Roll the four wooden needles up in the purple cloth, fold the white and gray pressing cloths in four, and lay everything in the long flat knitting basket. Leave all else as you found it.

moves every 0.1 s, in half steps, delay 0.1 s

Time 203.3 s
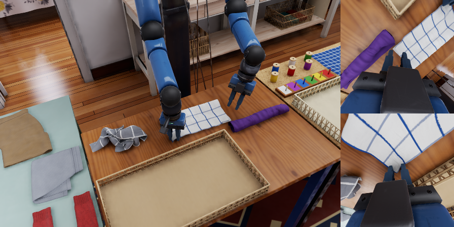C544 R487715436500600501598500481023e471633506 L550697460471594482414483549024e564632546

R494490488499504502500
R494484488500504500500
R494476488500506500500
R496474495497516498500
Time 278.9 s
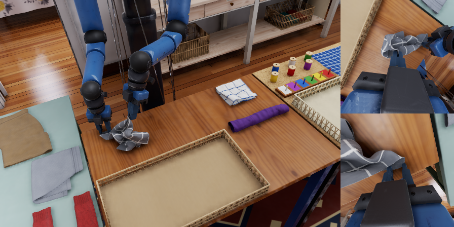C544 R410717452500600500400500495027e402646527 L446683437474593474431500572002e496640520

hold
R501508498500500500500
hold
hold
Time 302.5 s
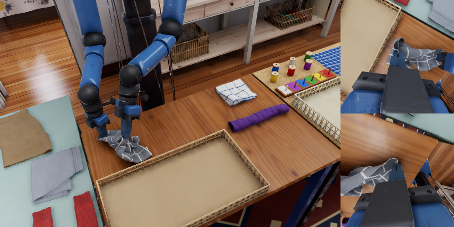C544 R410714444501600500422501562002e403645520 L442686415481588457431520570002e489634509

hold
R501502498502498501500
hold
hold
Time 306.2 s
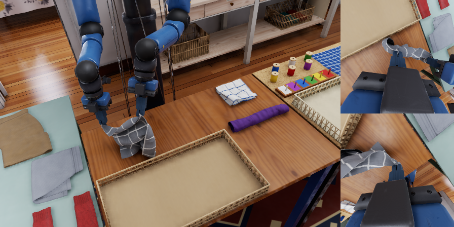C544 R419684434502600492401503513002e405632514 L460666424481589458402487517002e498628520

R518476482497474501500 L525490508508470512500
R518478484498474499500 L523490507507472514500
R518478484496476498500 L526492506507472514500
R518478484496476500500 L525492508507470514500
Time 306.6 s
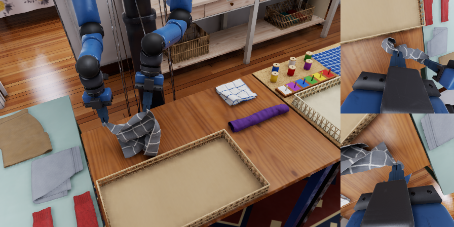C544 R423678431504599490400503493002e406631511 L466663426481589459403477494002e501629522

R517476485497476501500 L523490507507470514500
R517476485497476501500 L524488506507472514500
R518478484496474500500 L524490506507472514500
R518478484496476500500 L524490506506472511500
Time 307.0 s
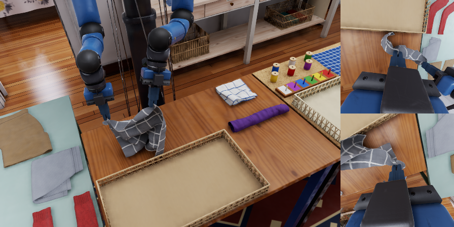C544 R427672428505599487403502475002e407630508 L471660429480589460410467472002e502630524

R517478485495476502500 L524488506506472511500
R517478485494476504500 L522488505506470511500
R517476485494476504500 L522488505507470509500
R519476486494476504500 L522488505507470509500
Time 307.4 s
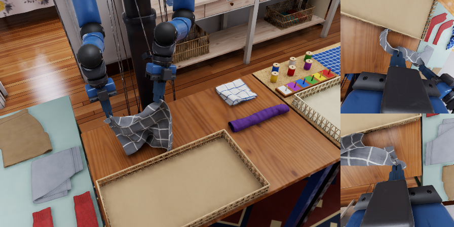C544 R431666425506599484410499457002e409630506 L476657431482590459422462451002e503630525

R519476486494476504500 L522488505506470511500
R519478486495476502500 L522490505506472511500
R519478486495478502500 L522488505507472509500
R519476486494478504500 L521486502507470509500
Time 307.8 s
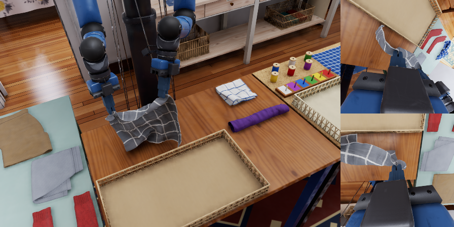C544 R435660423507598481419494441002e410629503 L481653432483590460438459433002e504630526

R519476486494476504500 L521486502504470510500
R521476487494476504500 L520488504504472510500
R521476487494476504500 L520486504507472509500
R521476487495476502500 L520486504507470509500
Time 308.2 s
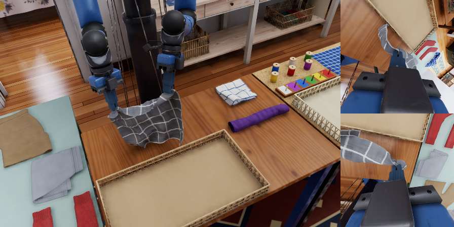C544 R439653421507597477431489428002e412628500 L485649434485590460458458420002e505630526

R520478489495476502500 L520486504506470511500
R520476489494476504500 L518486503506472511500
R521476487494476504500 L519484501506472511500
R520476489494476504500 L518486503507470509500
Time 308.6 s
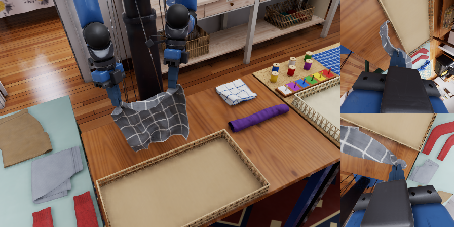C544 R444647419510596474448483416002e414627498 L490645435486591461484459410002e506630525

R522476490495476502500 L518486503507470509500
R522476490495476502500 L517484501506470511500
R519478491494478504500 L515486500504474510500
R512488492497488503500 L509492499502484505500
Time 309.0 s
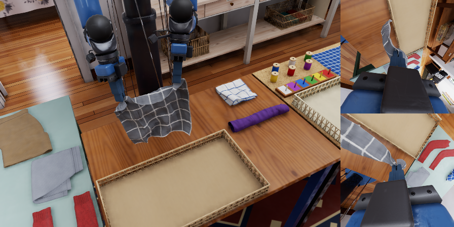C544 R448641417512595472464478409002e416625495 L494641437488592462507463407002e507630523

hold
hold
hold
hold
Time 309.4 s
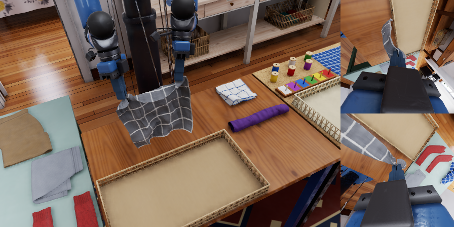C544 R449640417512595472466477409002e416625495 L494640437488592462510463408002e507630523

hold
hold
hold
hold
